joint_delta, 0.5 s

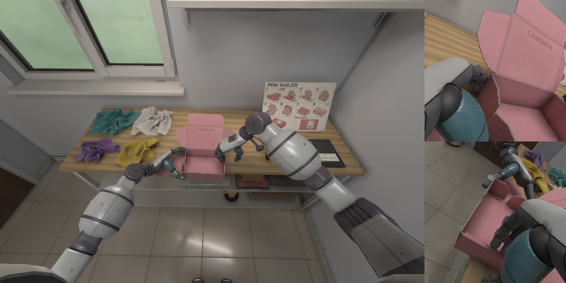R joints 44 32 -41 102 66 -81 -45, 586 -77 851, 0 -9 -100, 4 99 -9, 44, tips 21 25 153, 30 92 154, 6 88 153. L joints 11 30 -12 95 88 -42 4, 590 151 792, -2 -88 -47, -100 3 0, 119, tips 22 25 145, 30 -141 146, 6 -141 148. Torso joints 540. Base. Head 1 50. Camera 140 2 1514, 64 1 -76, 2 -100 0

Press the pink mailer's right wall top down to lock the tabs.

R502499496494495497500505t500500500i500500500m499509504 L503501500500499499503500t500500500i500500500m500500500 B500500500
